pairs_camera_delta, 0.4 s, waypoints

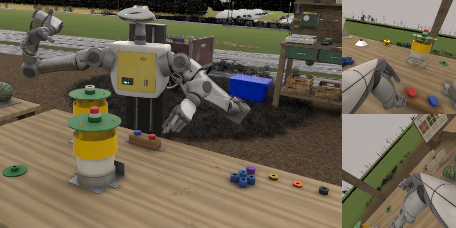R -600 -325 1508, 46 54 -71, -89 29 -35, 104, tips 9 -10 133, 25 112 135, 7 113 135, -11 113 131. L -24 56 1310, -71 68 19, -7 -33 94, 26, tips 14 -21 134, 17 -80 135, 7 -47 80, -11 -43 71. Base. Camera 1348, 5 -94 -33

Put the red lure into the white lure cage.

R: position x=+0 y=+0 z=+0 rotation rx=-0.1 ry=+0.0 rz=+0.0 | L: position x=-49 y=+29 z=+7 rotation rx=+0.0 ry=+0.0 rz=+0.1 grip=-1 thumb thumb_x=+0 thumb_y=-1 thumb_z=+0 index index_x=+0 index_y=+1 index_z=+0 middle middle_x=-1 middle_y=+0 middle_z=+0 ring ring_x=+0 ring_y=+0 ring_z=+1
